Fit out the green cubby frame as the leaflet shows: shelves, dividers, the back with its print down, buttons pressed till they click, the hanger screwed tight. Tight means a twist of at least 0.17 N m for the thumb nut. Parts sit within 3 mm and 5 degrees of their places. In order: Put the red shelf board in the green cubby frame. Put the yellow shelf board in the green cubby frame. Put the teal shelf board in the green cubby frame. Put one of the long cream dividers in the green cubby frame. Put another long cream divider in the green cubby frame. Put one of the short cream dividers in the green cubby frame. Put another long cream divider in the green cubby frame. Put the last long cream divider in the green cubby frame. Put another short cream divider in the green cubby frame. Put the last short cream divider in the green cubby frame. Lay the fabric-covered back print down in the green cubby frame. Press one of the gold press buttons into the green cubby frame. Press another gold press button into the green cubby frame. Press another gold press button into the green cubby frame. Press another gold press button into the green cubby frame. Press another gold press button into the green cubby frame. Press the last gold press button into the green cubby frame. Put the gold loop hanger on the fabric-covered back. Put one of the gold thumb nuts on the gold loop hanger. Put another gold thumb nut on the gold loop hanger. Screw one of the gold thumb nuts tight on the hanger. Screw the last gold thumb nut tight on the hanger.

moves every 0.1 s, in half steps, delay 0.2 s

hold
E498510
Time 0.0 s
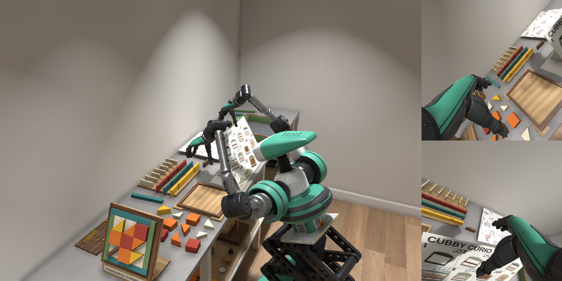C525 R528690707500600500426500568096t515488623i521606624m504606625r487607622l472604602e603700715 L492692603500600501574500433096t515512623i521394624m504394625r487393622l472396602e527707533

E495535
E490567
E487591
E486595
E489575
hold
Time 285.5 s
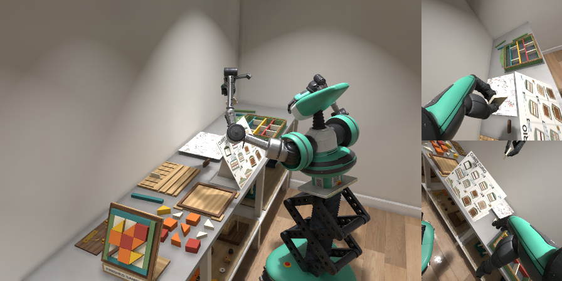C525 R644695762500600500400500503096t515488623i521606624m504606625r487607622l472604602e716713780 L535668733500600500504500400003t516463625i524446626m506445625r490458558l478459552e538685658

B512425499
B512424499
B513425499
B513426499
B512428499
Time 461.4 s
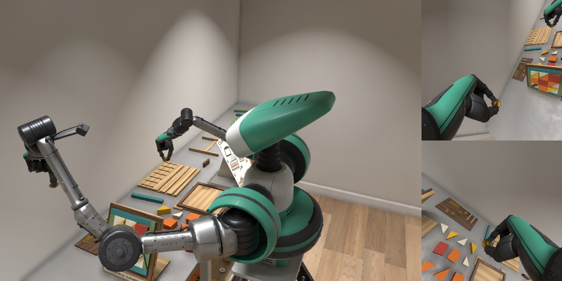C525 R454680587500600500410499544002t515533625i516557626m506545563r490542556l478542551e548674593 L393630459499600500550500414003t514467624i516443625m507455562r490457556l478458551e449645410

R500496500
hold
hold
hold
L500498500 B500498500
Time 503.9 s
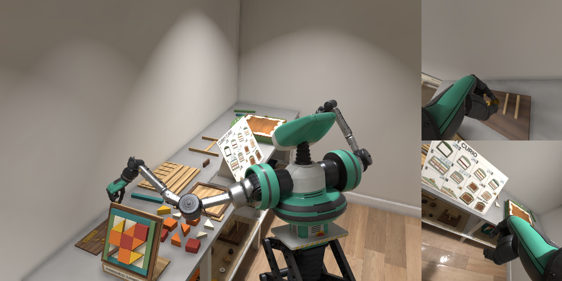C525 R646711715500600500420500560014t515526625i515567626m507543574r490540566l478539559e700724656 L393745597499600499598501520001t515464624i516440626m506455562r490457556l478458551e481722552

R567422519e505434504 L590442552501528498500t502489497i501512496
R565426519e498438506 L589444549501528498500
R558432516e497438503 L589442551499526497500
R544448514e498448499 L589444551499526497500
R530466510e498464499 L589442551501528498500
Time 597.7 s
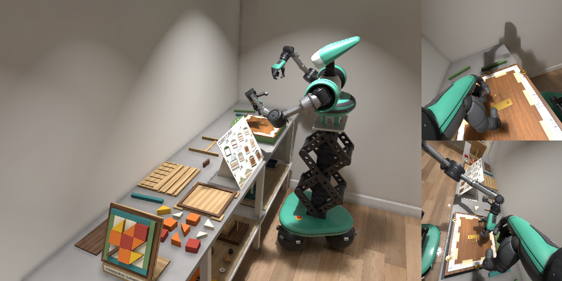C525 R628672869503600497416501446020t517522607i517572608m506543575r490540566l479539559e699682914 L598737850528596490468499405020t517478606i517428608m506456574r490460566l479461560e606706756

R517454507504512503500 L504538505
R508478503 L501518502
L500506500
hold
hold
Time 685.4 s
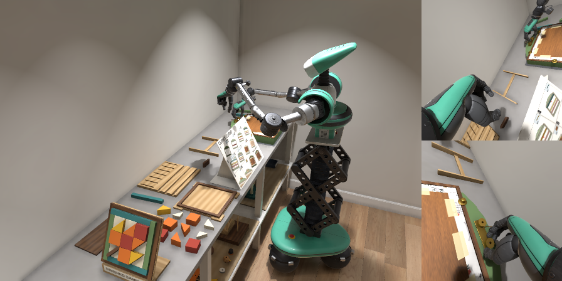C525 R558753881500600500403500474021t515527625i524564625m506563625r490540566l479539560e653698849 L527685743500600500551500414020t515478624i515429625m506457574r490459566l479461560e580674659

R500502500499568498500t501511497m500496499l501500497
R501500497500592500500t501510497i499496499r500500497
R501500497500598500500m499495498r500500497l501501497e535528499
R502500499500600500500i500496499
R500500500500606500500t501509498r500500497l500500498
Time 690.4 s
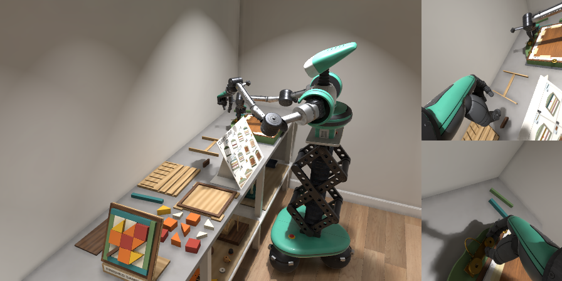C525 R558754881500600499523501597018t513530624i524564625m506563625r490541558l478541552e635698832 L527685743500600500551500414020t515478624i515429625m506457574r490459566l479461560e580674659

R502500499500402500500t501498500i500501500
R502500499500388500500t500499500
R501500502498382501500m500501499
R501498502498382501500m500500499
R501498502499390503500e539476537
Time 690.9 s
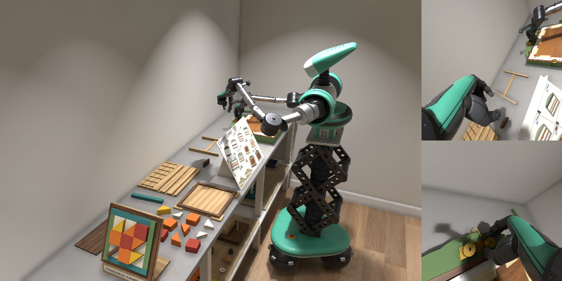C525 R558754881501600501454500589024t514527624i524567625m506566625r490540558l478540553e654707844 L528685743500600500551500414020t515478624i515429625m506457574r490459566l479461560e580674659

R499498503497400504500
R500496504497406504500m500499500
R498498501498406501500i500499500
R498498501501410502500t501502500i500498500m500499501r500500508l501499507
R496496500499442503500t501504500i500496500m500497501
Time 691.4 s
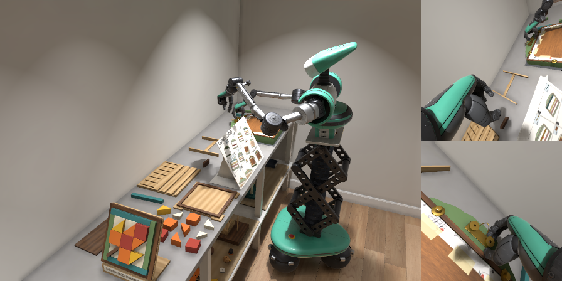C525 R558754881501600500401501516024t514527624i523567625m506566624r490540558l478540553e661702852 L528685743500600500551500414020t515478624i515429625m506457574r490459566l479461560e580674659

R497498499499476503500i500496500
R500498500i500500499m500500499r499500501l500500501
R503500501500506500500t501508498i500499499m500499498r500501498l500500498
R503500501499538498500t501511497i499498499m500497498r500500497
R502500499499572498500r500500497l501500497
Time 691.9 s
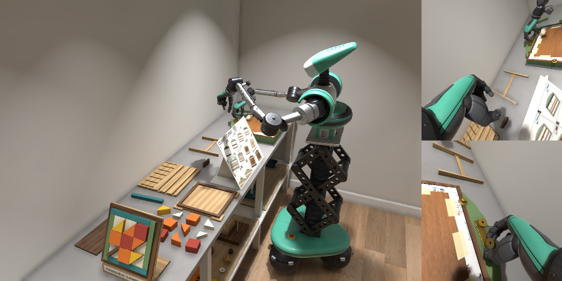C525 R558754881500600500404500474020t515528625i524563625m506563625r490540566l479539560e653698850 L527685743500600500551500414020t515478624i515429625m506457574r490459566l479461560e580674659

R501500497500590500500i499496499m500496499r500500497
R501500497500594500500i500495499r500500497l501501497
R501500497500596500500r500500497
R499502498500604500500m500495499r500500497l500500498
R499500498501614497500r500501497l500500498
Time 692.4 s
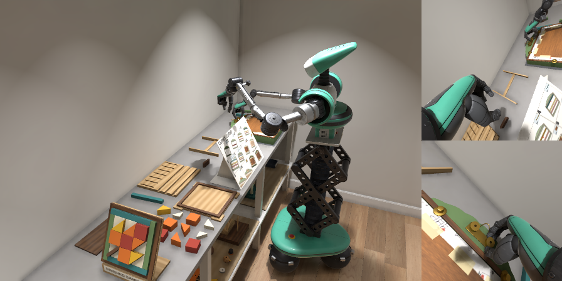C525 R558753881500600500405500530017t514531624i524563625m506564624r490540561l479539556e662703852 L528685743500600500551500414020t515478624i515429625m506457574r490459566l479461560e580674659

R499500498501618497500
R499500498501618497500
R499500498501608497500t503509498r499501498l500501498
R499498498501598497500
R499498498501578497500t502506499i499498500m500498499r500500499l500500499
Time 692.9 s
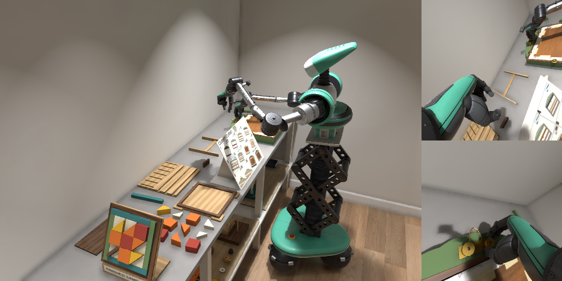C525 R558753881499600500470500595017t514530624i524562625m507563625r491541558l479540553e651705843 L528685743500600500551500414020t515478624i515429625m506457574r490459566l479461560e580674659

R501498497501544497500t500501500i499500500m500499500r501500501l500499501
R501500497499502498500t500499500i500501500m500501500
R502500499499458498500t500499500i501502500m500501500r500500501
R504500498500428500500t500498500i501502500m500502500
R504502498500408500500i500502500e594542564
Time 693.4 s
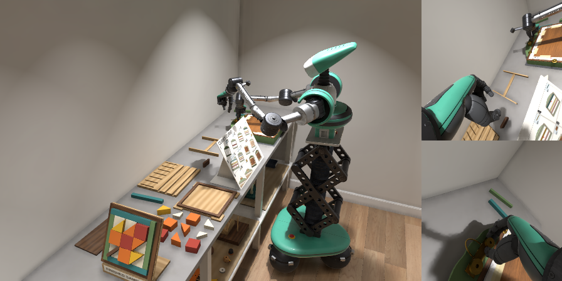C525 R558753881500600500521500598019t513529624i524563625m507564625r491541557l478540552e636698832 L527685743500600500551500414020t515478624i515429625m506457574r490459566l479461560e580674659

R503502501498394501500t500498500i500501500
R501502502497384499500m500501500r500500502l501500502
R501498502498380501500t501499500i500501500m500501500l501500503
R500498500499386503500m500501500l500500503
R499496498499396503500r500500502e525474530
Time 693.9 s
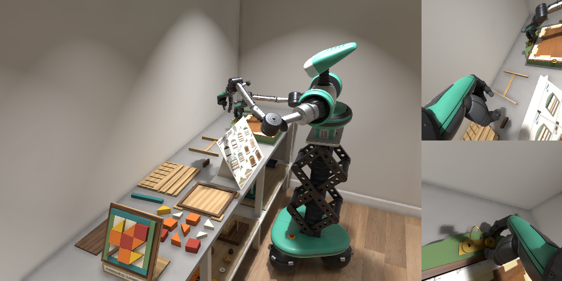C525 R558754881501600500444500583024t513527624i524566625m506567625r491541558l479540553e656706847 L528685743500600500551500414020t515478624i515429625m506457574r490459566l479461560e580674659

R499498503499402503500r500498503l500500502
R497498504496406502500i500501500r500498503
R497498504498406501500t501500500m500499500r499500505l500499504
R498496501499428503500t501504500i500496500m500495500
R499496498499464503500i500496500m500495500
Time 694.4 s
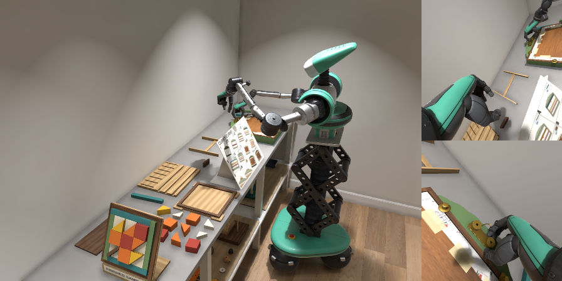C525 R558754881501600501400501506026t514527624i524567625m506568625r491540562l479540557e660701852 L528685743500600500551500414020t515478624i515429625m506457574r490459566l479461560e580674659

Rt500499500i500496500m500496500
Rt500502499i499501500m500499499l501500499
R500500500500524500500t500507499i499499500m500498499r500500498l501501498
R500502500499558498500r500500497l501500497
R504502498500584500500t500505499i500499500r500500497l501500497
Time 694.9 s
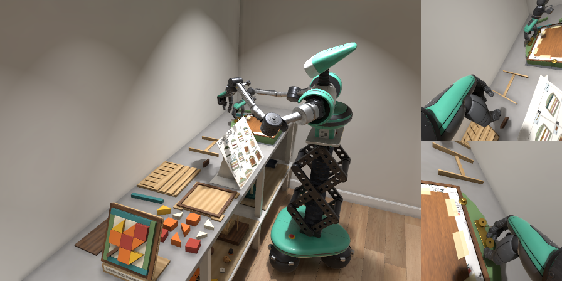C525 R558753881500600500403500474021t515527624i524564625m506563625r490540566l478539560e653698850 L528685743500600500551500414020t515478624i515429625m506457574r490459566l479461560e580674659

R503502496500594500500t501505498i500499499m500498499r500500497
R501502497500596500500t502506498i500498499m500497498r500500497l500500498
R499502498500600500500t502506499i500497499m499495498r500500497l500500498
R498500496501610497500t503508498i500497499r500500497l501501498
R498500496501616497500t503509498i499496499m500495498r500501497l501501498
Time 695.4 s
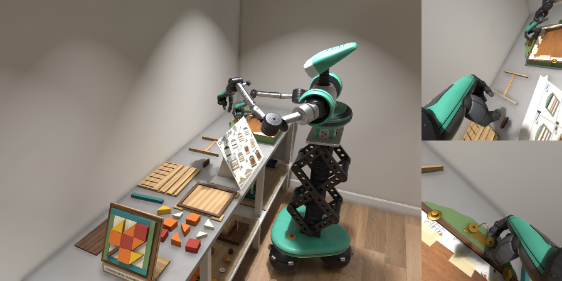C525 R558753881500600500408500539019t514530624i523564625m507563625r490540562l479539556e663703853 L528685743500600500551500414020t515478624i515429625m506457574r490459566l479461560e580674659

R499500498501620497500m500494498l500501498
R499500498502612499500t503509498r500501498l500501498
R499498498501600497500r500501498
R497498499501588497500
R499498498501558497500r500501499l500501499
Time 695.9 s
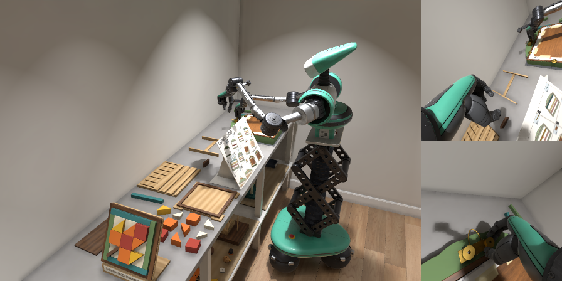C525 R558754881499600499481501598018t515530624i523563625m506562624r490541558l479540552e648704842 L528685743500600500551500414020t515478624i515429625m506457574r490459566l479461560e580674659

R501498497501526497500
hold
hold
Rt501506499i500498500m500497499r499501499
Rt501503499i500499500m500498499r500501500
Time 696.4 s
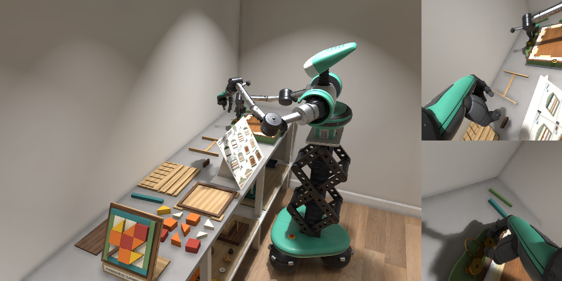C525 R558754881500600500524500597018t515530624i523563625m506562625r490542556l478542551e635697833 L527685743500600500551500414020t515478624i515429625m506457574r490459566l479461560e580674659

Rt500501500i500499500m500499500r500499500
R498500501500484500500t500499500i500501500m500501500r500499500
R500500500500452500500t500499500m500501500
R502500499500426500500t500498500i500502500m500502500
R504502500500406500500
R503500501498392501500e596520563
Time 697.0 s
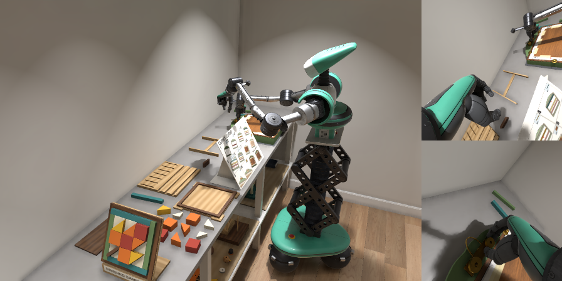C525 R558753881500600500510500600021t515528624i523565625m506564625r490542556l478542551e639700836 L527685743500600500551500414020t515478624i515429625m506457574r490459566l479461560e580674659

R503500501498384501500
R501500502499382503500
R499500503499388503500t500499500m500501500r500500503l500499501e547482538
R499498503499396503500m500502500
R499498503497404504500r500500503l500499501
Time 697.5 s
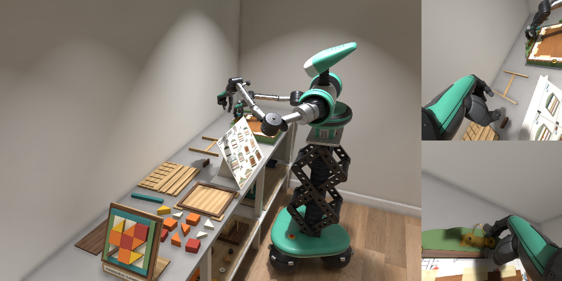C525 R558754881502600501426501567024t515527624i523566625m506565625r490542556l478542551e660705849 L528685743500600500551500414020t515478624i515429625m506457574r490459566l479461560e580674659

R499498503496406502500l500500502
R497498499498406501500t500501500m500499500r500499507l501499506
R497496499499430503500t500505500i501496500m500496500l501498507
Rm500496500r500499505
Rt501500500i500501500m501500500l500500502
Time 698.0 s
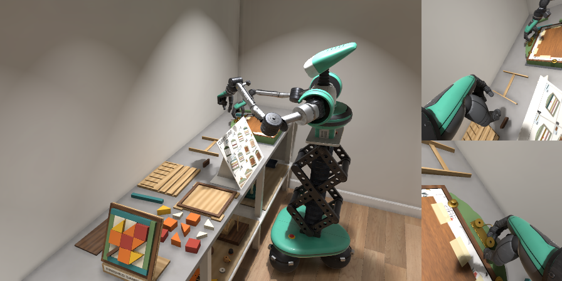C525 R558754882501600501401501488025t514526624i523566625m506567625r490541561l478540555e657699852 L528685743500600500551500414020t515478624i515429625m506457574r490459566l479461560e580674659

Rt501504499i499500500m500500499r500500499
R501500502502526499500t501508498i499498499m500498499r500500497l500501498
R500502500501562497500t501511497i499496499m500496499l501500497
R503502496500586500500r500500497l501501497
R501500497501594502500t502510498i499495499m500497499r500500497l501501498
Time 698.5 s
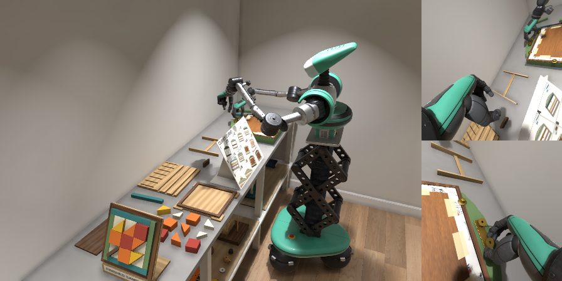C525 R558753881500600500402500479019t515529624i523564625m506564624r490540565l478539559e655698851 L528685743500600500551500414020t515478624i515429625m506457574r490459566l479461560e580674659

R501500497500596500500i500494499r500500497l500500498
R499500498500602500500m500496499r500500497l500500498
R498502496499610498500r500500497l500500498
R498500496501618497500t504509497l500501498
R499500498501620497500r500501498l500501498
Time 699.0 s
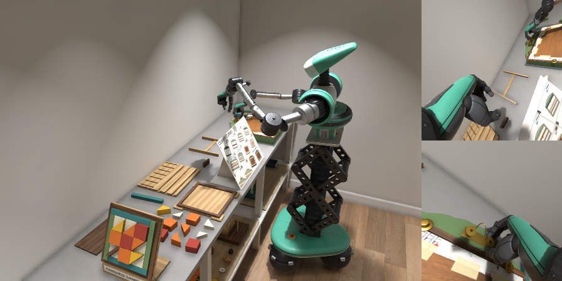C525 R558753881500600500417500556017t514531624i524564625m506563624r490540560l479540555e662703852 L528685743500600500551500414020t515478624i515429625m506457574r490459566l479461560e580674659

R499500498504612498500
R497500499501600497500
R497498499501586497500t503508498i499496499m499498499r500501499l500501499
R499498498501554497500t501503500i500499500m500499500r499500500l500500499
R499498498501516497500t501500500i500501500m500501500r500500501l500500501
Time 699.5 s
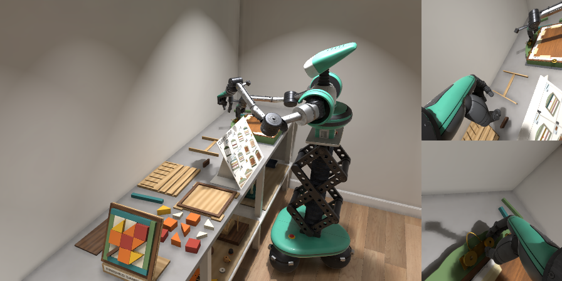C525 R558754881499600499500501600017t514530624i524563625m507562624r490541557l478541552e643702839 L528685743500600500551500414020t515478624i515429625m506457574r490459566l479461560e580674659

R500500500499470498500t501499500i500502500m501501500
R502500499500434500500t501498500i500502500m500502500
R504500498500412500500t501498500i500503500m500502500e592540563
R502500499500396500500t500498500m500502500
R502502499500386500500t500499500
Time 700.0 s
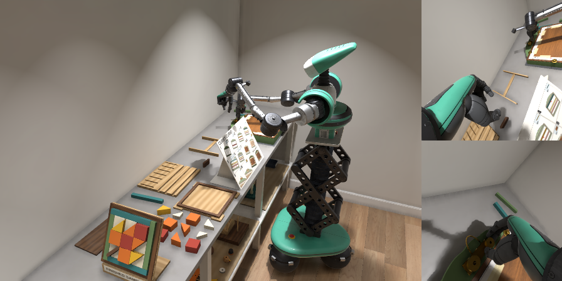C525 R558753881500600500501500600021t514529624i524565626m507564625r490541558l478541553e642702838 L527685743500600500551500414020t515478624i515429625m506457574r490459566l479461560e580674659

R503502501498382501500i500501500m500501500r500499501l500499501
R501498502498384501500t501499500m500501500r500498503e555484542
R499498503499394503500l500500502
R499498503499402503500m500501500l500500502
R497498504496406502500r500500502
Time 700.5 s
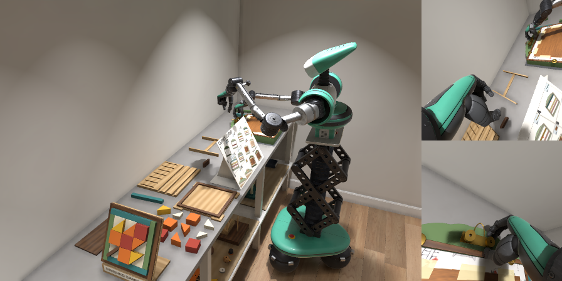C525 R558754881501600501419501558025t514527624i524568626m506567625r491540560l478541554e661704851 L528685743500600500551500414020t515478624i515429625m506457574r490459566l479461560e580674659

R497498499496408502500l500500501
R496498495499418503500t500503500i501496500m500497500r500501505l501498504
R499498498501450502500t500504500i500495500m500496500
Ri500495500m500496501
Rt500502500i499499500m500501500r499500500l500500501
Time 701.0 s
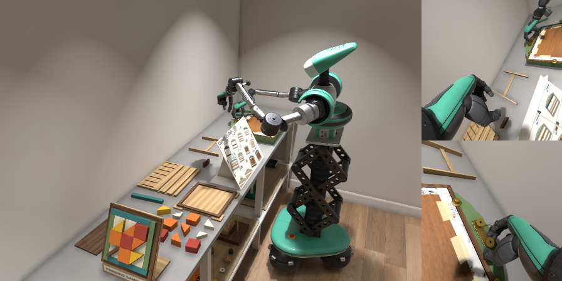C525 R558754881500600501402500482025t515527624i524567626m506567625r491540564l478540557e655699851 L528685743500600500551500414020t515478624i515429625m506457574r490459566l479461560e580674659

R501498502500512500500t501505499i499499499m500499499r499500498l500501499
R500500500500544500500t501506499i499498499r500500497l501500497
R502502499500576500500t501505499r500500497l501500497e555536509
R501500497500592500500m500498500r500500497
R502500499500598500500t501505499i500497500r500500497l500501498
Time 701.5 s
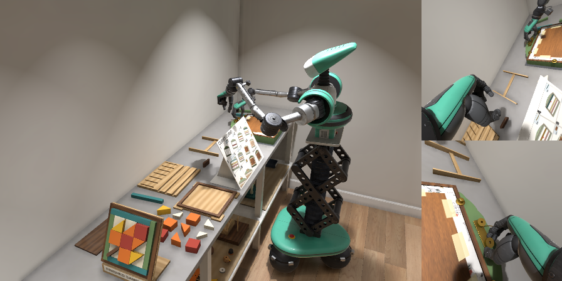C525 R558754881501600501401501486019t515529624i523563625m506564625r490540565l479539558e656699851 L527685743500600500551500414020t515478624i515429625m506457574r490459566l479461560e580674659

R502500499500602500500t501506498i500496499m500496499r500500497l500500498
R502502499500610500500t501507498r500500497l500501498
R500502500501616497500t501508498i499495498m499494498r500501497l500501498
R500500500501620497500t502509498l500501498
R500498500501616497500i499495499r500501498l500501498
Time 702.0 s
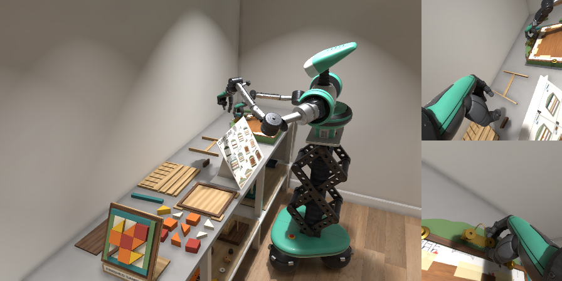C525 R558754881500600499424500565017t514531624i524563625m507564625r490540560l479540554e661705850 L527685743500600500551500414020t515478624i515429625m506457574r490459566l479461560e580674659

R500498500501604497500r500501498
R500498500501594497500
R501498497501568497500t501504499i500498499m500498499r500501500
R503498496501534497500t500501500i500501500m500501500r500499501l500500501
R502498499501488497500t500499500i500502500m500501500
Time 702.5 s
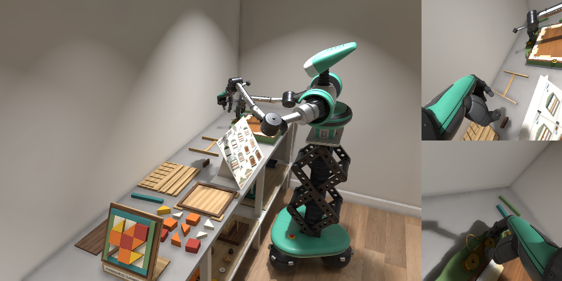C525 R558754881499600499508501600017t514530624i524561625m506562625r490541557l478541552e640701835 L527685743500600500551500414020t515478624i515429625m506457574r490459566l479461560e580674659

R502500499501448497500t501498500i500502500m500501500
R504500500499420498500t501497500i500502500m500502500e585546557
R504500500500402500500t500498500i500502500
R503500501498390501500m500502500r500500501l500499501
R500502500498382501500t500499500i500502500r500500503
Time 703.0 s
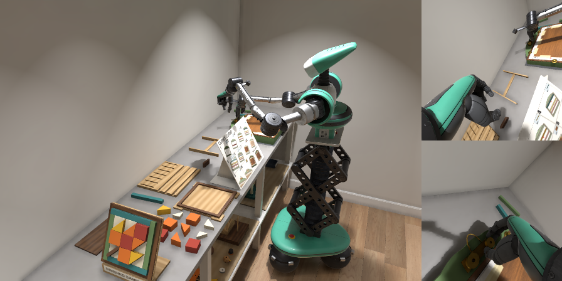C525 R558753881501600500492500600022t515528624i524565625m506565625r490540558l478541552e644704838 L527685743500600500551500414020t515478624i515429625m506457574r490459566l479461560e580674659

R500500500498382501500r500500504l500500502
R501498502499388503500r500500504l501500502e543478539
R499498503497398504500m501501500r500500502
R498498505497404504500r500500502l500500502
R498498501497406504500l500500502
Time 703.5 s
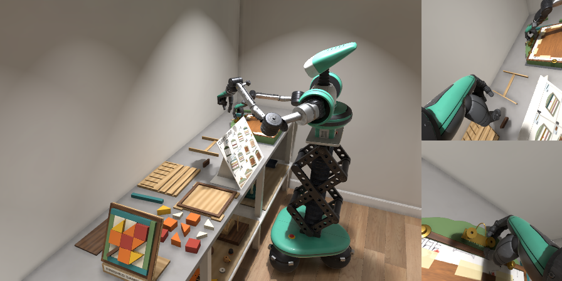C525 R558754881502600501413501549025t515527624i524567625m505567625r490540562l478541555e662705851 L528685743500600500551500414020t515478624i515429625m506457574r490459566l479461560e580674659

R496498497499408503500t500502500i500498500m500499500r500500503l500499504
R497496499499438503500t500504500i500496500m500496500
Rt500504500i500496500
Rt500499500i500496500m500496500
R501500502500504500500t501504499i499500500m500501500
